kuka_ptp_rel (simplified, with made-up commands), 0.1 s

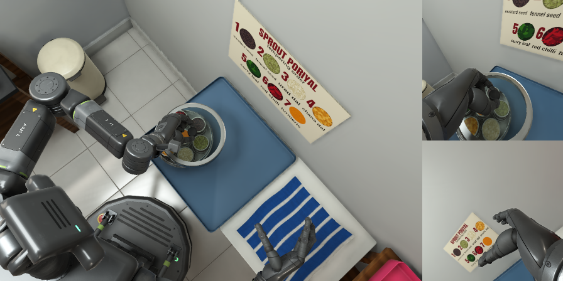R joints -30 22 54 143 95 -10 44, 375 -399 300, 82 56 13, 53 -82 23, 96, tips 15 -12 123, 21 106 124, 4 106 125, -13 107 122, -28 104 102. L joints 94 16 -86 120 29 -95 136, 512 -67 152, 27 -52 -81, -89 -46 0, 12, tips 14 -28 124, 15 -65 125, 7 -45 63, -10 -43 56, -22 -42 51. Torso joints 104. Camera 322 -226 1064, 21 10 -97, 46 -89 1

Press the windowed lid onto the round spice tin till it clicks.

R: PTP_REL {A1 0.05, A2 -0.04, A3 -0.05, A4 -0.04, A5 0.05, A6 -0.05, A7 -0.11}
L: PTP_REL {A1 -0.53, A2 0.49, A3 -0.26, A4 0.95, A5 -0.41, A6 -1.90, A7 1.39}
L: GRIP(0.0)
